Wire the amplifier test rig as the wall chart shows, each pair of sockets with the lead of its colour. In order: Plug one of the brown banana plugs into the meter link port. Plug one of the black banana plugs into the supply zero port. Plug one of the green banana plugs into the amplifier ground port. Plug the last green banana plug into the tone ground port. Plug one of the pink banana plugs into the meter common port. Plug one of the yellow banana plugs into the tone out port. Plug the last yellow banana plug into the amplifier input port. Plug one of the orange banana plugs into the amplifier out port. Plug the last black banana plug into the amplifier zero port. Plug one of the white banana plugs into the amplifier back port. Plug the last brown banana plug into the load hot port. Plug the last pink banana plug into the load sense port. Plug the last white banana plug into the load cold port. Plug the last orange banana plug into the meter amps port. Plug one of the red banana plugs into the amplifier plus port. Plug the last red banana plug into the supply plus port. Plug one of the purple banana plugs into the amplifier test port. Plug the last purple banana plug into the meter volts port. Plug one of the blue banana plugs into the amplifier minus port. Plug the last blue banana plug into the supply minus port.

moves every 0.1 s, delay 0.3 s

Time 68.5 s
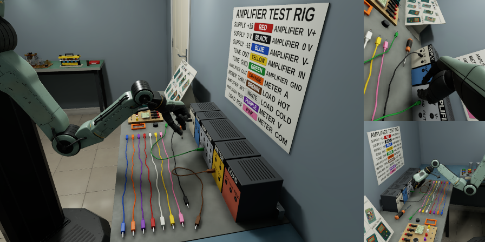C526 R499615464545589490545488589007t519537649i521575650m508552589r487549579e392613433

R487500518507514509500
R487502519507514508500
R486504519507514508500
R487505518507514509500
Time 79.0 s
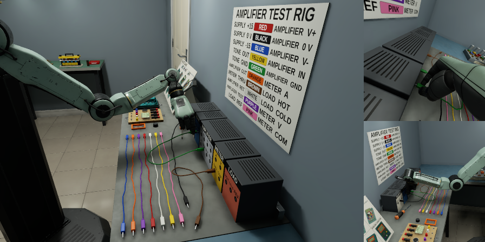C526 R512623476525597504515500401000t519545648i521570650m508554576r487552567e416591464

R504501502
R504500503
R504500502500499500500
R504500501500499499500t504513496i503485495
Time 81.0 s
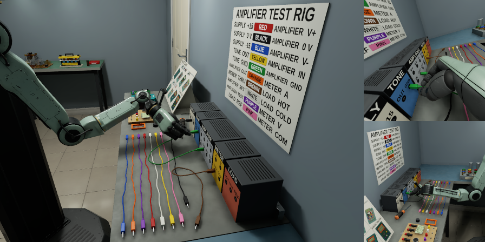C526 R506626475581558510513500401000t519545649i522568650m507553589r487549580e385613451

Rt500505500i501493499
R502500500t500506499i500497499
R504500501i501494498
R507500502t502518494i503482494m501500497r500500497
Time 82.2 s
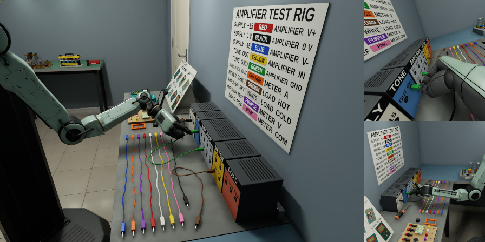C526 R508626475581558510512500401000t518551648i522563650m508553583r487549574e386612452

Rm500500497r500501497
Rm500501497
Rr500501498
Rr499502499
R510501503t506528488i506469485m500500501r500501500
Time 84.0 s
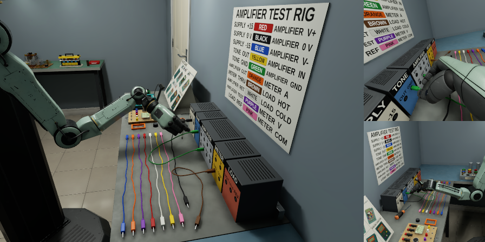C526 R504619475574564521528498404007t520537649i521575650m508552589r486549580e381615448

R487497507494483506500
R487498507494484506500
R488499508494484506500
R488501508494483506500
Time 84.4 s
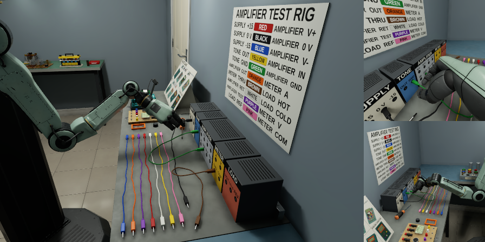C526 R497615478560573532552495415007t520537649i521575650m508552589r486549580e378616445

R488503508494483506500
R488504508494483505500
R489503509495483505500
R489504509494484505500
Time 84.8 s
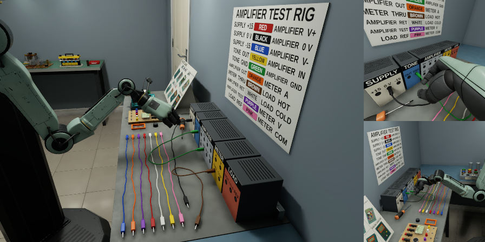C526 R491615482544581538572493431007t520537649i521575650m508552589r486549580e376617443

R489505509494484505500
R490506509494483505500
R491507509494483505500
R491508509494483505500
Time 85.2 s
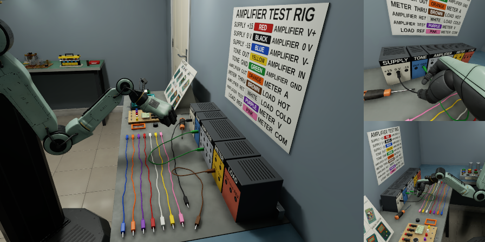C526 R486617485530587539586493449007t520537649i521575650m508552589r486549580e376617441

R491509509494483505500
R492510508493483504500
R493512507493484504500
R495513507493484503500
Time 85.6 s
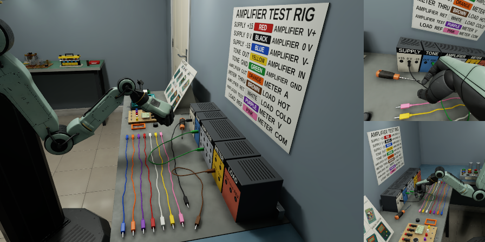C526 R480620489513592536596496473007t520537649i521575650m508552589r486549580e378617441

R496513506494485502500
R498512503495488501500
R499509501497492501500
hold
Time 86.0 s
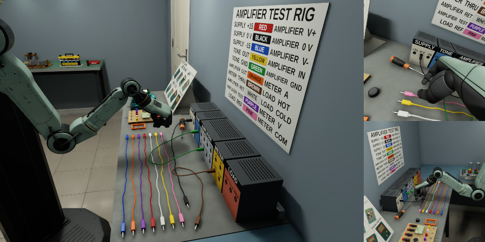C526 R476626493498597526600501502007t520537649i521575650m508552589r486549580e380616442

hold
hold
hold
hold
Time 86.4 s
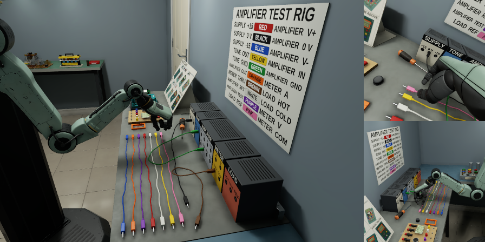C526 R475630493494598520599503515007t520537649i521575650m508552589r486549580e381616442

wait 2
R499509508t500502500i500499500
R499517515t500508498i501493498m500500499r500500498
R499519515t500503499i500498499m499500500r500499500
R499517511t500499500i500501500
R499515506r500500501
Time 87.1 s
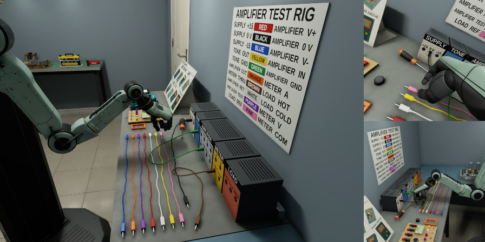C526 R475633496494598520599503515006t520538649i521574650m508552589r486549580e381616442

R500513502
R500508500
hold
hold
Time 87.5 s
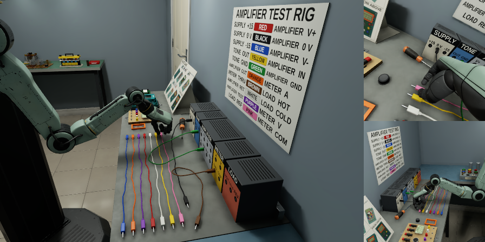C526 R475640500494598520599503515005t520539648i521573649m508552589r486548580e379617443

Rt500505499i500498500
Rt501511497i501492498m500500497r500500497
Rt501518495i502485495m501500496r500500496
Rt501516495i502484495
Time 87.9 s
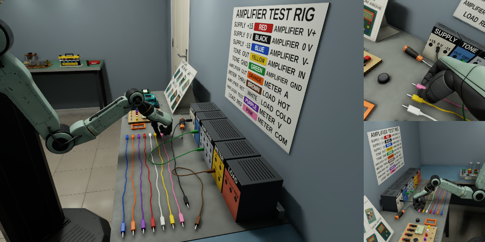C526 R475641500494598521599503515005t520539648i521573649m507552589r486549580e378617442

Rm500500496r500500497
Ri503484494m500500496r500500497
Rt502515495m500500496r500500497
Ri503484494m500500496r500501497
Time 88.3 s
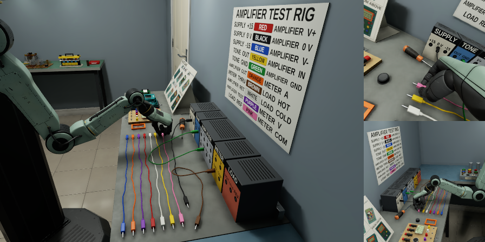C526 R475641500494598521599503515000t520545647i521570649m508552585r486549576e378617442

Rm500500496r500501497
R499499499
R495486497500502500500m500501497r500501497
R489474492500505500500t502513496i501488496r500501497
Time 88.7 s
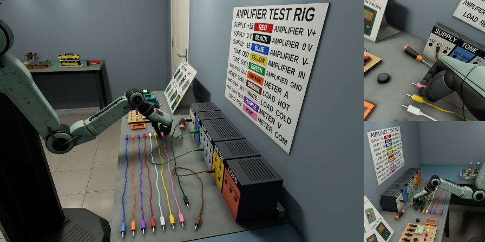C526 R475641500494598521599503515000t519544648i522570649m508552581r486549573e378617442

R474477481500510500500t502511497i501490497m500501498
R462487472501514500500t503513496i502487496r500501498
R456493468501516500500t503515495i503485495
R456494466501517500500t503516494i503484494
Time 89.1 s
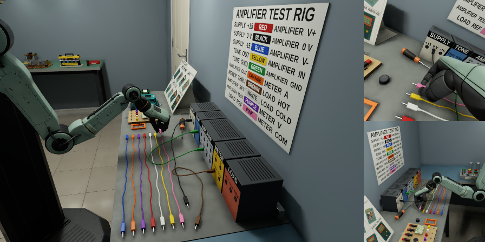C526 R473636498495598521599503511000t519544648i522570649m508553577r486550569e377617442

R460495464501518500500t502517494i502484494
R466495461500519501500
R474495457500519501500
R482495454501519500500
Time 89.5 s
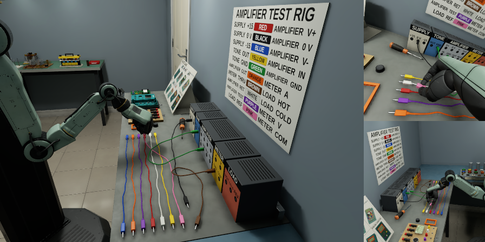C526 R455631485501597523599502488000t520545648i522570650m508554576r486551567e360621434

R491496452500519500500
R499496450500519500500
R505496448500519500500
R510496447500519499500
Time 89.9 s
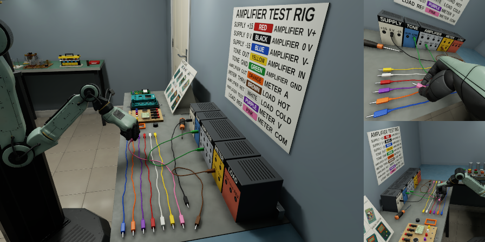C526 R444629466509597524592502460000t519545648i522570649m508554576r486551567e346621426

R514497448500519499500
R518497449500520499500
R525498453499520499500
R532498457499519499500
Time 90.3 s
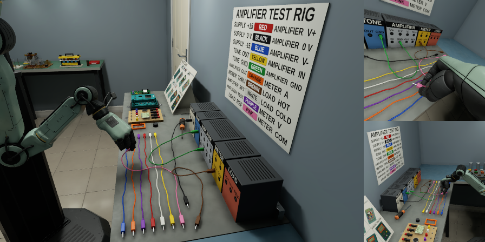C526 R446627441517596522575502433000t519545648i522570649m508554576r486551567e343621426

R539498463499517499500
R544498469499516499500
R548499476499515499500
R551500481499514499500
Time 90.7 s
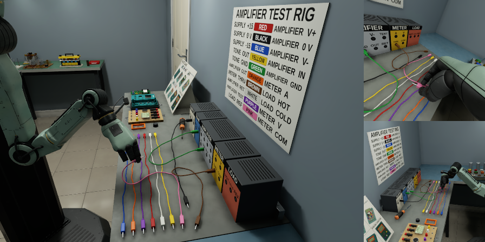C526 R456626424523596518556502417000t519545648i522570649m508554576r486551567e353621429

R552500484499513499500
R552500485500512499500
R552500485500512499500
R552499485499512498500t504516494
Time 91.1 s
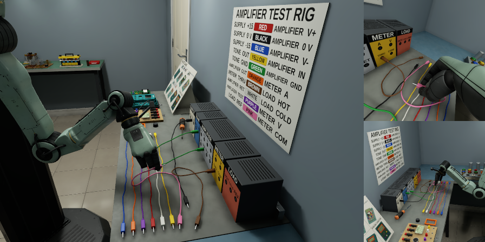C526 R480626411527596511534502406000t519545648i522570649m508554576r486551567e375619430

R550500486499511498500
R545503489500509499500
R536507493500506499500
R527511498499504499500
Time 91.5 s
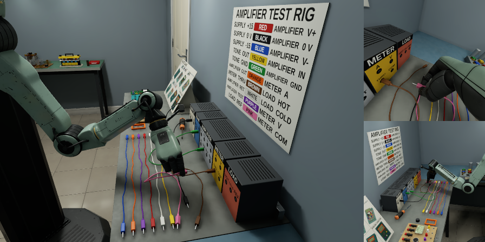C526 R502626405530595506517501401000t520545648i522570649m508554576r486551567e396611430

R521514501
R517515503
R510510502500500499500
hold
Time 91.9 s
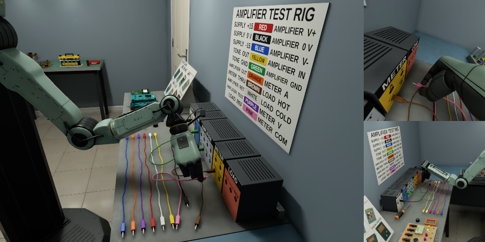C526 R517630402530595504508501400000t520545648i522570649m508554576r486551567e410603430

Rt502514496i502487496
Rt501508498i501492498m500500499
Rt501506498i501494498
hold
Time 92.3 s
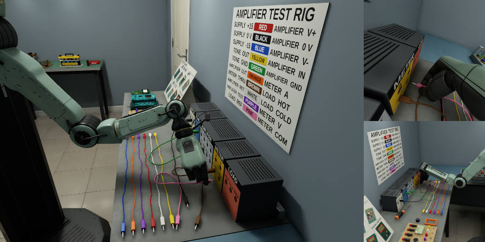C526 R520633403531595503508501400000t520545648i522570649m508554576r486551567e413601430

hold
hold
hold
R505500501500497500500
R509500501500494500500
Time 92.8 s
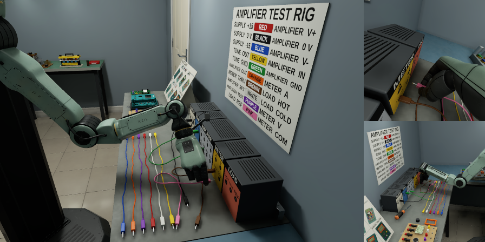C526 R520633403531595503508501400000t520544648i521571650m508554575r486551567e412601430

R510499501499495500500
R509499501
R508499502500499500500
R506499502
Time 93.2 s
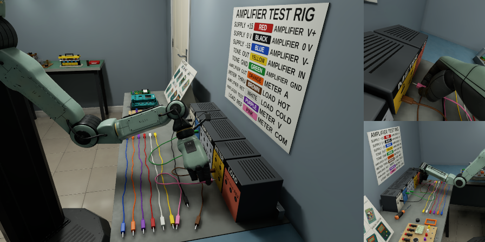C526 R522633403531595505513501401000t520544648i521571650m508554575r486551567e413601430

R503500501500500501500
R502500501i501492498
Rt502509498i501490497
Rt503511497i502488496
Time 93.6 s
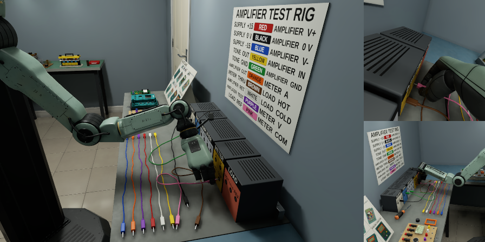C526 R525633404530595505514500401000t519544648i521571650m508554575r486551567e416599430

Rt503513496i502486495
R503499501500500501500t504515495i503484494
R505498502499500505500t504516495i503483494
R507498503499500506500
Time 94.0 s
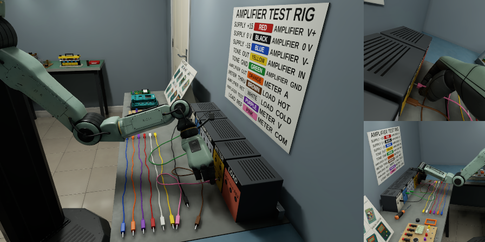C526 R525633404529595505514500401000t519545648i521570650m508554575r486551567e416598430

R507498502499500505500
R505499500499500504500
R505500501
R504501502
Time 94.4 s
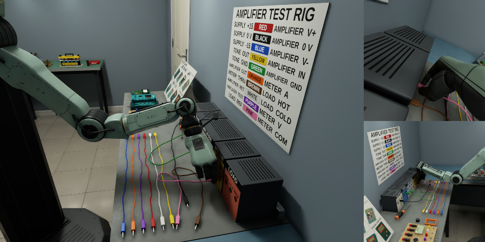C526 R527632405523597503514500401000t520545648i522570650m508554575r486551567e420595430

R504500503
R505500503
R505500501
R504500501501500496500t502508497i501490497
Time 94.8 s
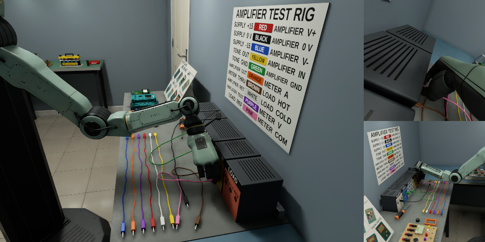C526 R527632405520598503514500401000t519545648i521571650m508554575r486551567e423593431

R502501500503500490500t501501500i500499500
R499502500504501485500t501499500i500501500
R496503499505501484500t501499500
R496502499505501484500t501499500
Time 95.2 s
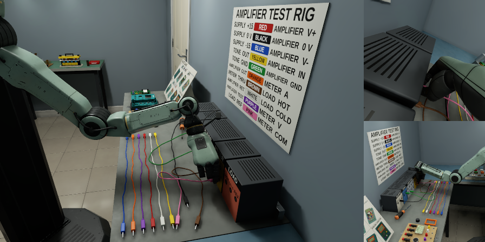C526 R528632405524597504514500401000t518545648i521571650m508554575r486551567e422593431

R496502499505501484500i500500499
R493503498505501484500t500499500i500501500
R487505496505502484500i500501500
R483506496505502484500t500501501i499502501m500499515r500497513
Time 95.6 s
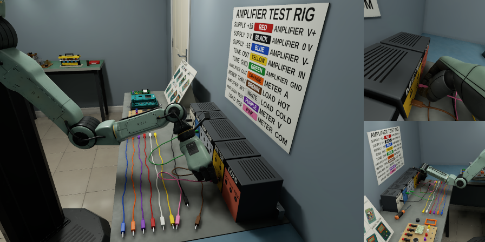C526 R528632405546588510513504401001t519543648i521573650m508554575r486551567e412602429

R482506496504501484500t500503500
R485505496504501484500i500501500
R491504497505502484500t500505500
R496503499504501487500t500503500
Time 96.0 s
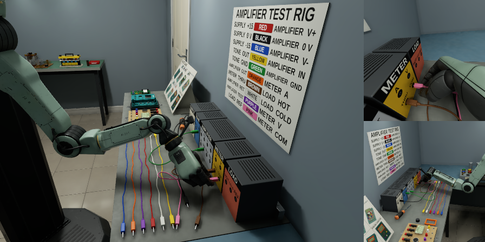C526 R523634404566574515512509401002t519543649i521575650m508552583r487549574e397611428

R499502500502500493500t500503500
Rt500504500
hold
Rt501504500
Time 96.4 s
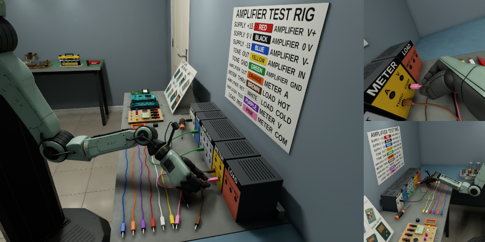C526 R520635403580558518513512402000t519547649i521575650m508553590r486548580e384616427

Rt501506500
Rt501506498i501495499m500500499r500500499
R501501500t500501499i499500500r501500500
Ri500497500r501500500
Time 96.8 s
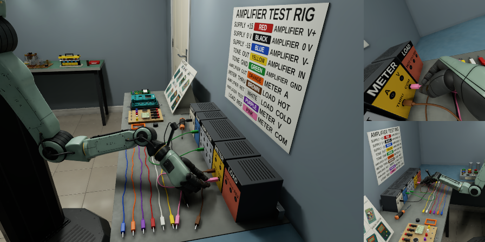C526 R520635403580557518513512402000t519549649i521575650m508553590r486548580e383616427

Ri500497501m499500500r500500501
Rt500499500r499500500
R501500500i501495500
Ri501493500
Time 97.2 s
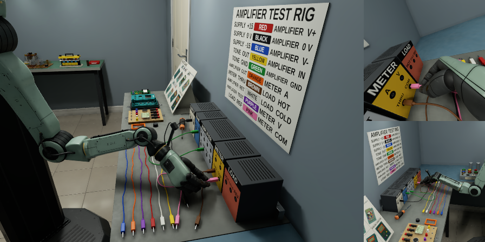C526 R520635403580557518513512402000t519550649i521573650m508553589r487548580e383616427

R502500501
R504499503i501493499
R506499504i501492498
R509500503t501505499
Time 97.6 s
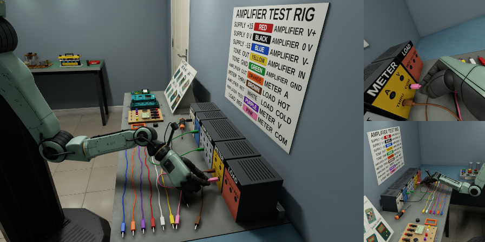C526 R520635403580557518513512402000t519548649i522569651m507553589r486548580e383616427

R510500504t503516494i503481493m501500498r500500497
R510499505t505528488i506471487m501500496r500500496
R512500505t506531486i507466484
R514500503m500500496r500500497
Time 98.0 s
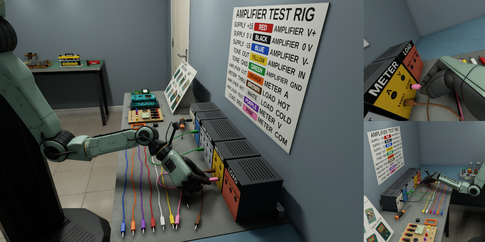C526 R522635403580557517512512402000t518548649i522565651m507553589r486548580e385616428

R512500503t505529487m500500496r500500497
R512500504m500500496r500500497
R512500505m500500496r500501497
Rm500500496r500501497
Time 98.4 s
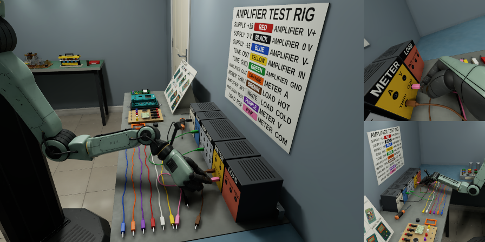C526 R523635403580558517512512401000t518551648i522563650m508553584r486549575e386615428

Rr500501497
Rm500500497r500501497
Rm500501497r500501497
Rr500501498
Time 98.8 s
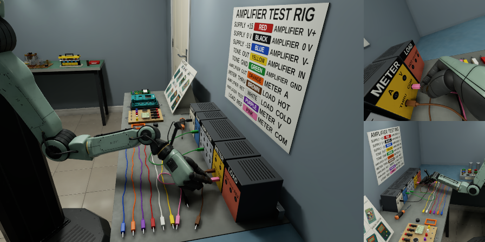C526 R523635404580558517512512401000t518551648i522563651m508553579r486549571e387615428

Rr500502499
Rr500501499
R511500504t505528487i506469485
R506500502t504517492i504479491m500499504r500499503
R501500500t502499498i500499497m500498509r500497508
R500500500t502488501i499511500m500500510r500499509
R500499501t502486502i499513500m500500507r500499507
